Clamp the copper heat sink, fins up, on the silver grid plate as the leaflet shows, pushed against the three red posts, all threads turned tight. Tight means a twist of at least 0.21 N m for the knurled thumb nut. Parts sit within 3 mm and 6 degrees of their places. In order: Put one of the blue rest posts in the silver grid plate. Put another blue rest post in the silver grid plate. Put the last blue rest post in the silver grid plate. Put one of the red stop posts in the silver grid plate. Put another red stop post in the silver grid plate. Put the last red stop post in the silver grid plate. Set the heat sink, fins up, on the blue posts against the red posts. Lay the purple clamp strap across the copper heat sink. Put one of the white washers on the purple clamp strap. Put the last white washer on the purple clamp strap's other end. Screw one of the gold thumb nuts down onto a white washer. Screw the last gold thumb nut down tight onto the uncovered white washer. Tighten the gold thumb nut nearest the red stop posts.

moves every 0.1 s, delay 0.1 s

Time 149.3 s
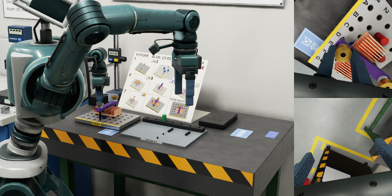C517 R524593555499600500483500599110e464535510 L450648724499600501501499600032e376592739

L500499500500449500500
L500500500500447500500e500502500
L500500500500447500500
L500500500500446500500
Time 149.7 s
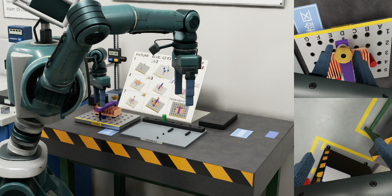C517 R524593555499600500483500599110e464535510 L450648724499600501426499567036e376593739

L500500500500446500500e501501500
L500500500500450500500
L500500501500469500500
L500500500500489500500
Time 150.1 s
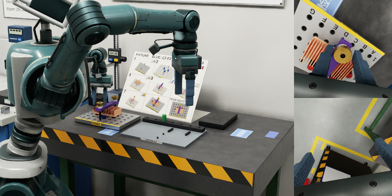C517 R524593555499600500483500599110e464535510 L450647724499600501401499510036e376593739

hold
hold
L500500500500500500464
hold
